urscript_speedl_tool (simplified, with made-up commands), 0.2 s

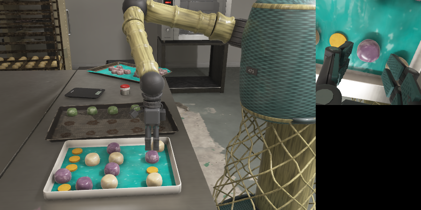R -18 526 958, 0 100 0, -1 0 100, 64. Base. Camera 614, 0 37 93, 100 -1 0

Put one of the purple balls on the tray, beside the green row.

speedl(in_tool([0.004, 0.003, 0.051, 0.00, 0.00, 0.00]), a=5)
rq_move(110)
set_base([0.000, 0.000, 0.00])
